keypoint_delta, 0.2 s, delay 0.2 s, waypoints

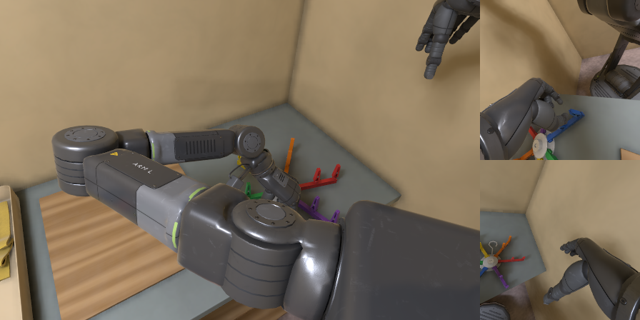R 347 236 526, 0 100 -1, 33 1 94, 96, tips 15 -12 123, 21 106 124, 4 106 125, -13 107 122, -28 104 102. L 117 618 449, 0 100 0, -93 0 36, 11, tips 15 -28 124, 15 -65 125, 7 -43 73, -10 -40 65, -21 -39 59. Base. Camera 741, 3 69 72, 100 -4 0

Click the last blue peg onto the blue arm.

R500500500499501501499500501 L500524498496500502504500498t500502500i500497500m500500501r500500500l500500501 B500500500
